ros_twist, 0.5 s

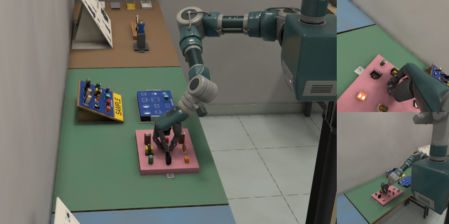R 470 28 40, 1 0 -100, 100 6 1, 4, tips 14 35 124, 23 51 126, 6 56 125, -10 40 63, -21 39 57. Base. Camera 576 1558 954, -6 -89 -46, -100 6 3

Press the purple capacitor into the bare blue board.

twist: {linear: {x: -0.001, y: -0.028, z: 0.067}, angular: {x: 0.01, y: 0.00, z: -0.20}}
gripper: {position: 0.000}
thumb: {thumb_x: -0.002, thumb_y: -0.002, thumb_z: 0.000}
index: {index_x: -0.001, index_y: -0.003, index_z: -0.001}
middle: {middle_x: -0.002, middle_y: -0.002, middle_z: 0.000}
ring: {ring_x: 0.000, ring_y: 0.002, ring_z: -0.008}
little: {little_x: -0.001, little_y: 0.001, little_z: -0.005}
cmd_vel: {linear: {x: 0.000, y: 0.000}, angular: {z: 0.000}}
